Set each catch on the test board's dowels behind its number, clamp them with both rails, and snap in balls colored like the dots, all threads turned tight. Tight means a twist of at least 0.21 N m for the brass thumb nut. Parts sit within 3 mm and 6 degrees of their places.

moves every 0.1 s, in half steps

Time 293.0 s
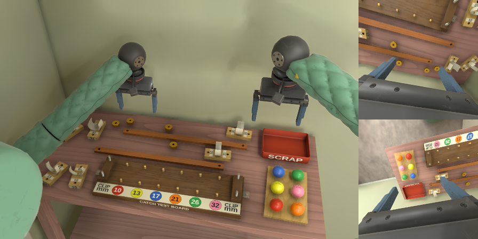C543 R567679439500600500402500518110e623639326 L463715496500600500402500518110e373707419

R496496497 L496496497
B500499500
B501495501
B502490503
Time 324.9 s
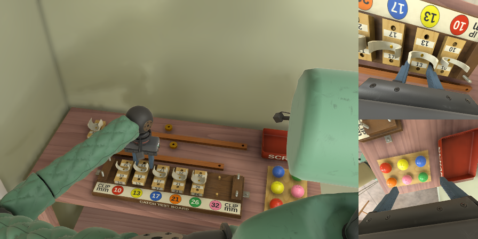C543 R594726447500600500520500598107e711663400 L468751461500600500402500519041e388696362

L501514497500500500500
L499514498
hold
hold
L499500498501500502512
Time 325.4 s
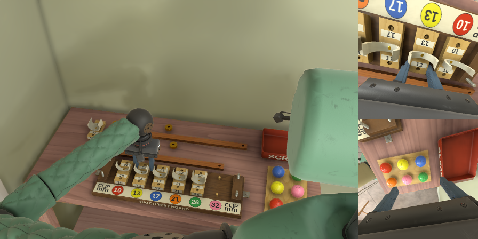C543 R594726447500600500520500598107e711663400 L468753461500600500402500519041e388697362

hold
hold
hold
L502494499
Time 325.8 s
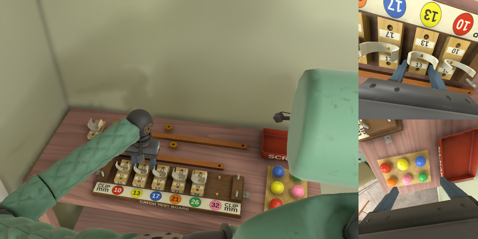C543 R594726447500600500520500598107e711663400 L467754461500600500402500519053e388697362

L502482499
L502468499
L496450502
L487442511
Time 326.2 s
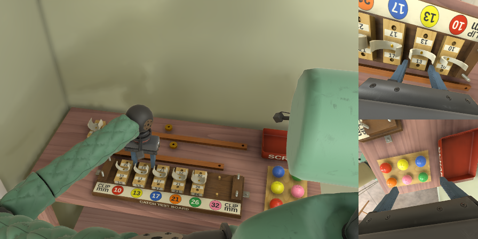C543 R594726447500600500520500598107e711663400 L467748461500600500402499519053e388695363

L470458535
L452478560
L433494580
L423496592500500500503e521488543
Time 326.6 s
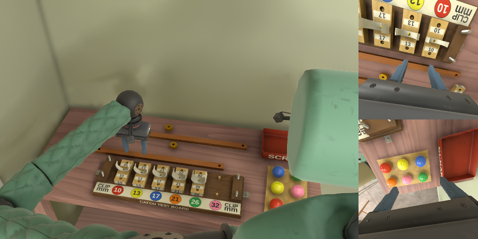C543 R594726447500600500520500598107e711663400 L460742471500600500402500519053e388692367

L417496599e525484550
L419496598502502499500
L416496600
L419496598
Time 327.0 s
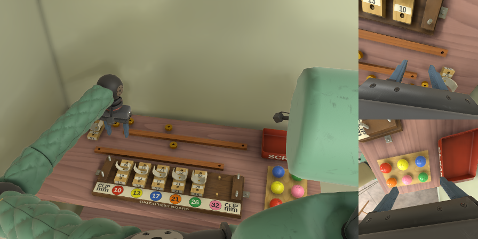C543 R594726447501600500520500598107e711663400 L440743495501600499402501520056e393688377

L421496597
L421496597
L428496585
L439496570
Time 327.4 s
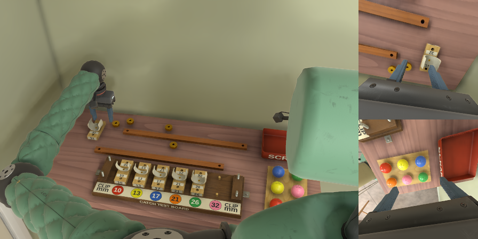C543 R594726447501600500520500598107e711663400 L425743514501600499402501520056e402685390

L462500545502502504500
L482504522
L494504505
L500500500
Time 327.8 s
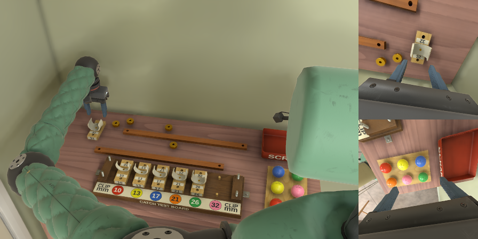C543 R594726447500600500520500598107e711663400 L417744522500600500402500521056e406683395

hold
hold
hold
hold
L502502499
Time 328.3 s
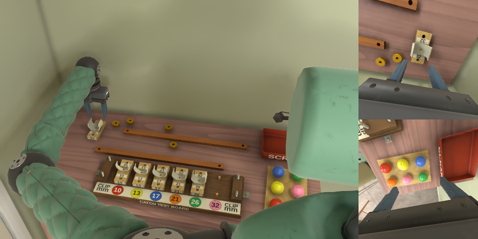C543 R594726447500600500520500598107e711663400 L417744523500600500402500521056e406683395

L502510499
L502526499
L501540497e529510522
L501546497
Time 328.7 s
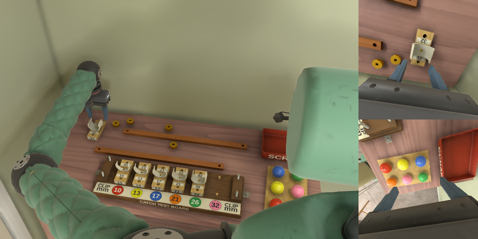C543 R594726447500600500520500598107e711663400 L418749523500600500402500521056e408685396

L499542498
L501532497
L503516496
L503504496
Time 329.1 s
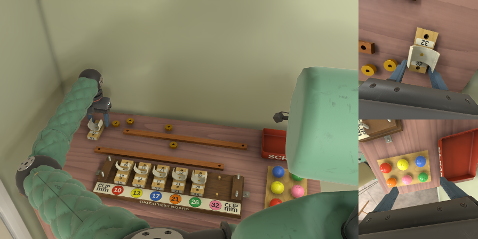C543 R594726447500600500520500598107e711663400 L417758523500600500402500521056e410688396

L501500497
hold
L502496499499500498476
hold
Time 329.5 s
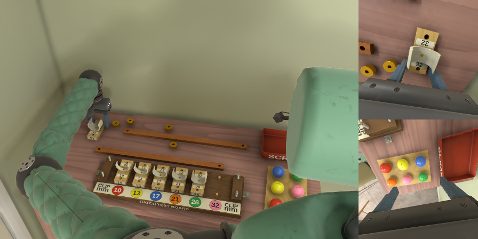C543 R594726447500600500520500598107e711663400 L418758523500600500402500521056e410688396

L501496497
hold
hold
hold
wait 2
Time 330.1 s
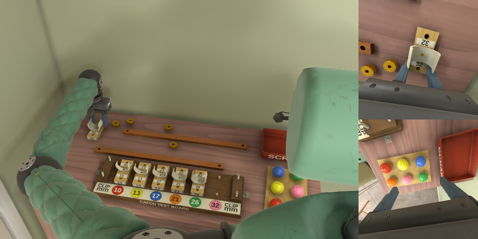C543 R594726447500600500520500598107e711663400 L417758523500600499402501521041e410688396

L503484496
L506466495
L523436484
L545410469
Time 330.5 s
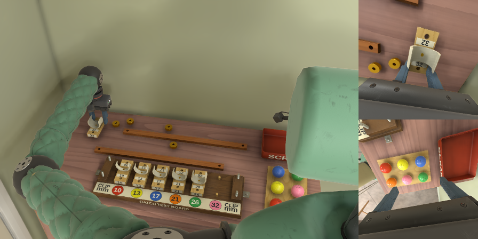C543 R594726447500600500520500598107e711663400 L420752522500600500402500521041e407686394

L574410450e478488482
L599424435500498500500e479496481
L611456427
L617482424
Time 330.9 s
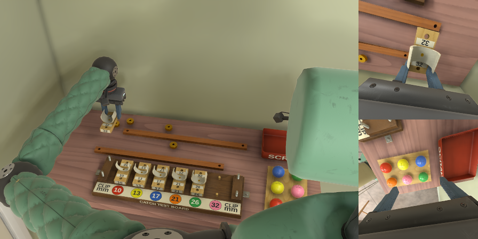C543 R594726447500600500520500598107e711663400 L435737511499600501402499520041e400685387

L621496424
L621498424
L617498424
L617498422e520526504
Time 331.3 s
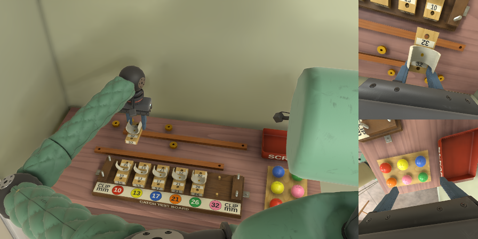C543 R594726447500600500520500598107e711663400 L463736494500600500402499520041e400691383

L618498423e524526508
L618498423e530530512
L618500423499498498500e537534515
L617498424
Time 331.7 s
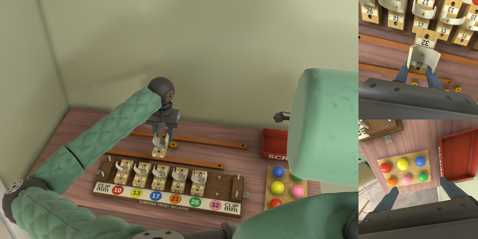C543 R594726447500600500520500598107e711663400 L485736480500600501402500520041e404697384

L620498423
L617498424
L617496424
L611496427e545504538
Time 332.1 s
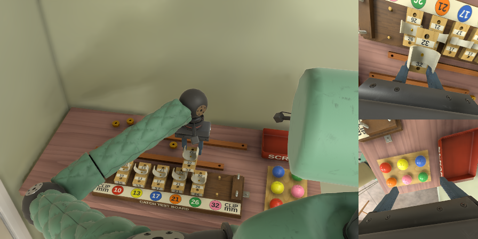C543 R594726447500600500520500598107e711663400 L510736464500600501402500519041e413704387

L602498431e543494541
L585498442e537490539
L556512461e524486530
L528524480e512490516
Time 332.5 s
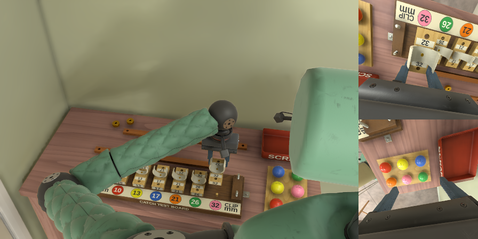C543 R594726447500600500520500598107e710663400 L531737450500600501402500519041e420702395

L506542490
L500552496
L497542499
L499524498
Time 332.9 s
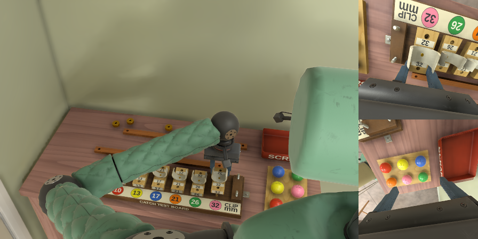C543 R594726447500600500520500598107e710663400 L533747449500600500402500519041e420705393

hold
L499500498
hold
hold
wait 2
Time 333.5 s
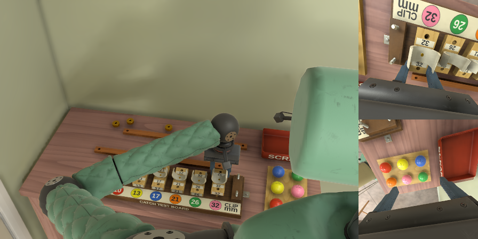C543 R594726447500600500520500598107e711663400 L533748449500600500402500519041e420705393

hold
L496498497
hold
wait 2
L496502497
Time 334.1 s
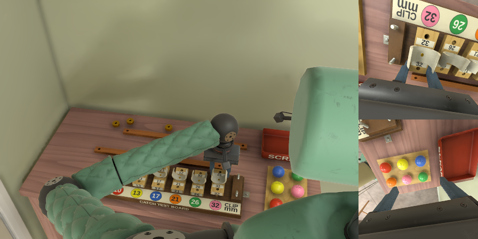C543 R594726447500600500520500598107e711663400 L533749449500600500402500519041e420705392

L496506496
L496510496498498501500
L496514497
L499514498500500500500
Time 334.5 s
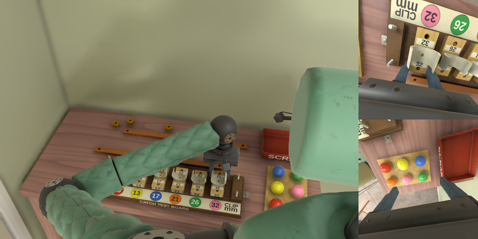C543 R594726447500600500520500598107e711663400 L533751449500600499402500518041e420706392

L496516497
hold
L496500497
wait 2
L497498499500500500512
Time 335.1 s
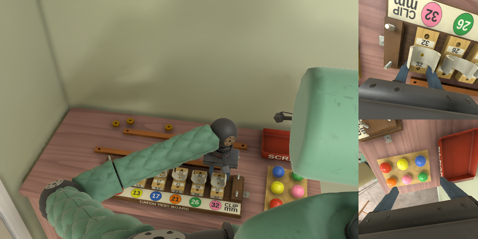C543 R594726447500600500520500598107e710663400 L533753448500600500402500518041e420707391

hold
hold
hold
hold
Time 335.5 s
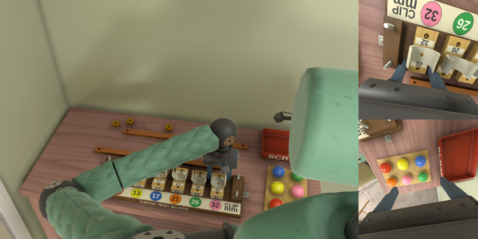C543 R594726447500600500520500598107e710663400 L532753449500600500402500518053e420707391

hold
R496496497500496500500 L498490496
R489498496500490500500 L498476496
R472498494500472500500 L497466499500498500500
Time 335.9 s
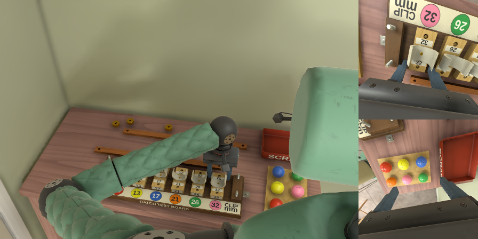C543 R593726447500600500514500599107e710663401 L532750448500600500402500518053e420706391

R449498487500444500500 L492466502500496500500
R429500484500418500500e445502552 L473476509500482500500
R416502479500400500500e435500559 L444488521500462500500
R407500479500388500460e426498563 L413496536500440500500e463496471
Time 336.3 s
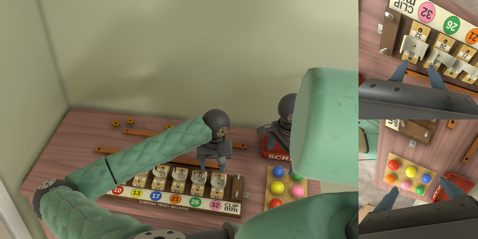C543 R577727444500600500452501588107e700663410 L524747452500600499400500498053e417705390

R406500477500388500460e423498561 L392498547500424500500e455496462
R414498480500396500460 L379496553502414499485e455496460
R424500482500406500460 L373498554501408502500
R444500486501430502464 L375498553501410502500
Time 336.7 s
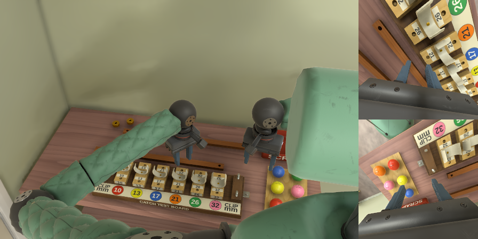C543 R562728441501600500408501539067e685662422 L502747463500600499416500445038e406704381

R467498492501458502500 L376498557500410500500
R488498495498482501500 L382498554500414500500
R498498496498494501500 L396498547501424502500e487496487
L421504535501442502500
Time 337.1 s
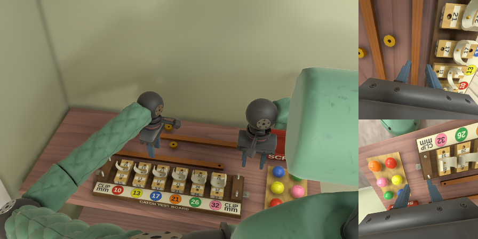C543 R557728440500600499402500519043e681662424 L474747475501600499470499405038e400703374

L456508520501466502500
L482510509501484502500
hold
hold
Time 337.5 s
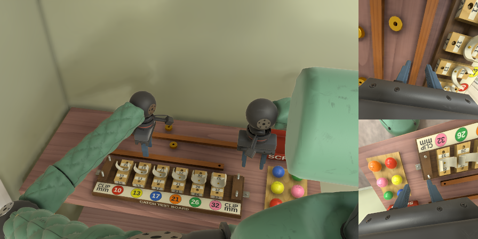C543 R557728440500600499402500520043e681662424 L470749477500600499481499402038e399703372

hold
hold
L501498497
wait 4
L504496498
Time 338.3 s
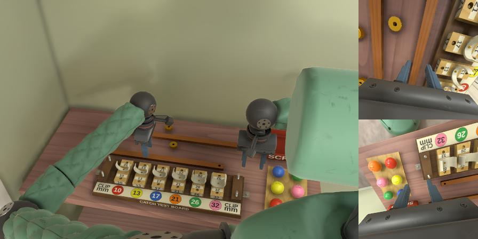C543 R557728440500600500402500520043e681662424 L470749477500600500481500402038e399703372

L505496497
R503496496 L505496497
hold
L504496498
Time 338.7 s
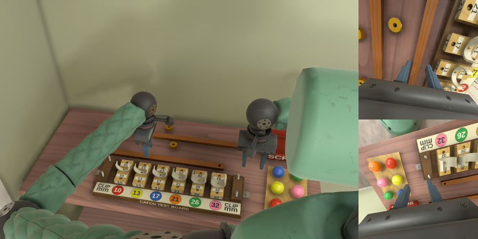C543 R557728440500600500402500520043e681662424 L470749477500600500481500402038e399704372

hold
hold
L502502499
L503510501
L503524501502500499500
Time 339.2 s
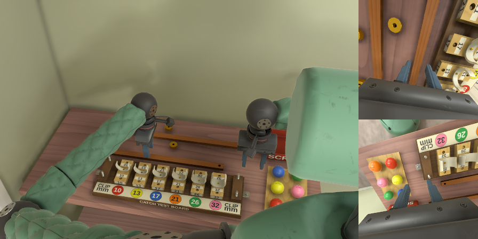C543 R557728440500600500402500520043e681662424 L470750478500600500481500402038e400704373

L502534499
L501532497
L504522498
R504498498 L504510498
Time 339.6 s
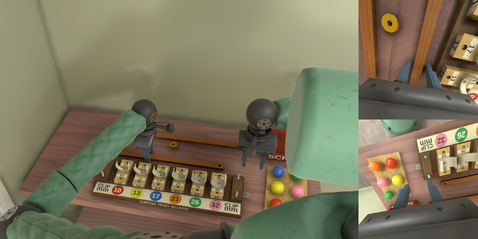C543 R557728440500600500402500520043e681662424 L470758478501600500481500402038e401707371

hold
L502498499
L502498499501500502476
hold
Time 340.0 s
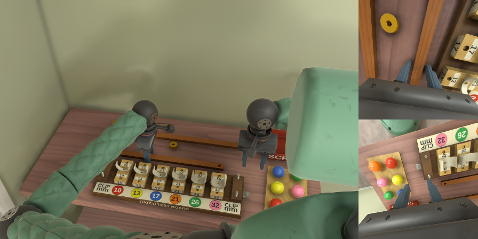C543 R557728440500600500402500520043e682662424 L471758478500600500481500402038e401707371

L501496497
hold
hold
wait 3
L502486499
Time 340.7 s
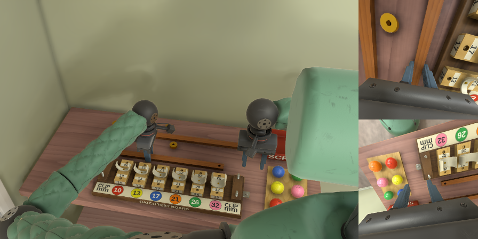C543 R557728440500600500402500520043e682662424 L470758478500600500481500402023e401707371

L503470496
L506440486e495482513
L510418471
L517408440
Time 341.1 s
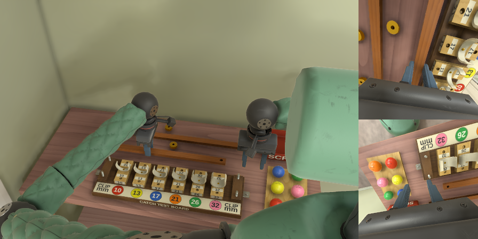C543 R557728440500600499402500520043e682662424 L472745474500600501481501402023e398703371

L525422412
L533452390
L533476383e475500459
L532494393e479502461
